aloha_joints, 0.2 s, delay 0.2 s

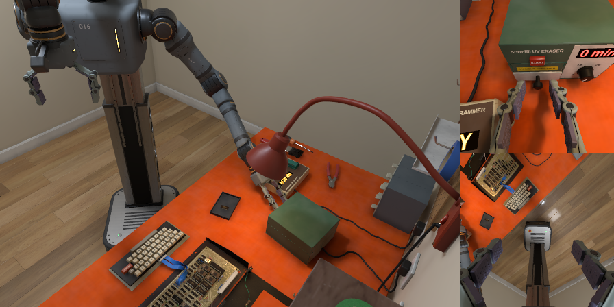R joints 106 -22 11 7 -116 25, 608 22 1326, 0 0 -100, 0 -100 0, 106. L joints -5 39 64 -3 -22 -123, 492 617 803, 62 47 -62, 60 -80 0, 40. Torso joints 814. Camera 1295 289 1704, -77 12 -62, 13 99 4
[-0.081, 0.672, 1.115, -0.054, -0.377, -2.155, 0.38, 1.856, -0.391, 0.191, 0.119, -2.025, 0.429, 1.00, 0.814]

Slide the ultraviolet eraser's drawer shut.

[-0.500, 0.934, 1.631, -0.148, -0.623, -1.696, 0.66, 1.856, -0.390, 0.191, 0.119, -2.023, 0.428, 1.00, 0.814]
